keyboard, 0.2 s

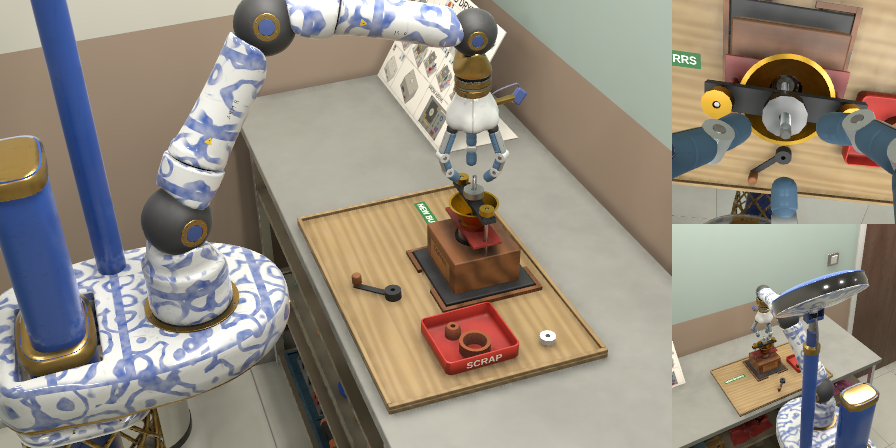R 181 882 1418, 1 100 1, -10 1 -100, 47, tips 0 -31 146, 27 15 147, -27 16 147. Base. Camera 1115, -3 57 82, 100 6 0

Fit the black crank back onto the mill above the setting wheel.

> a16 r8 s7 q19
